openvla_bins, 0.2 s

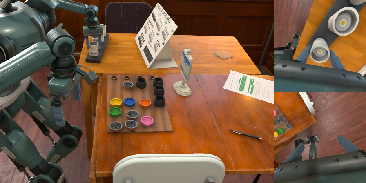R -198 49 806, -4 81 58, -20 56 -80, 110. L -259 -273 1652, -4 81 58, 95 -15 27, 61. Base. Camera 838, 5 -81 -58

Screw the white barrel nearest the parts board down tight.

128 128 128 128 128 128 255 128 128 128 130 58 79 134 128 128 128
